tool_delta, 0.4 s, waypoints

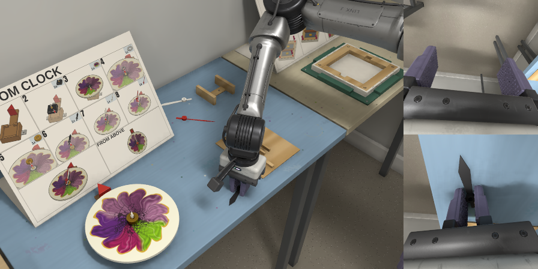R 98 785 661, 0 100 0, -87 0 50, 14. L 332 535 280, 0 100 0, -68 0 74, 94. Base. Camera 798, 0 68 73, 100 -1 0

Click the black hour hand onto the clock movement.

R500500490500500500486 B500500500
